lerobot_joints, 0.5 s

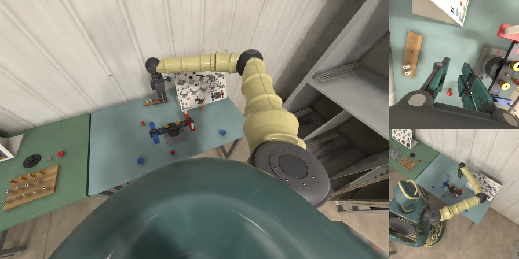R joints 84 45 87 96 85 83 -25, 785 -218 180, -1 0 -100, -97 25 1, 29. Torso joints 830. Base. Head -33 57. Camera 109 -39 806, 46 -30 -84, -54 -84 0
{"j1.pos": 83.9, "j2.pos": 45.1, "j3.pos": 86.7, "j4.pos": 95.7, "j5.pos": 85.4, "j6.pos": 83.4, "j7.pos": -24.7, "grip.pos": 26, "t1.pos": 830.2, "forward.pos": 0.0, "left.pos": 0.0, "turn_left.pos": 0.0, "pan.pos": -32.8, "tilt.pos": 56.6}

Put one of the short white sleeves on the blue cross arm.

{"j1.pos": 82.1, "j2.pos": 30.9, "j3.pos": 85.9, "j4.pos": 70.3, "j5.pos": 86.0, "j6.pos": 80.2, "j7.pos": -44.9, "grip.pos": 26, "t1.pos": 826.2, "forward.pos": 0.1, "left.pos": 0.0, "turn_left.pos": 0.0, "pan.pos": -32.8, "tilt.pos": 56.6}
